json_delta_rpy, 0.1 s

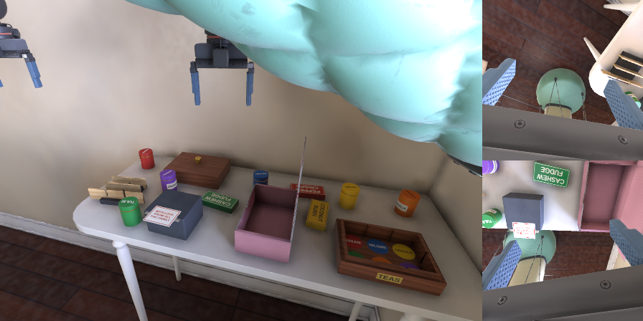R 565 -471 356, 0 -1 -100, 0 -100 1, 110. L 750 162 350, 0 -1 -100, 0 -100 1, 110. Base. Camera -15 -510 505, 88 -1 -47, 0 -100 1

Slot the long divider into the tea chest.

{"right": {"position": {"x": 0.2, "y": -1.6, "z": -0.7}}, "left": {"position": {"x": 0.1, "y": -1.5, "z": 0.1}}, "base": {"forward": 0.3, "left": 1.3, "turn_left": 0.2}}
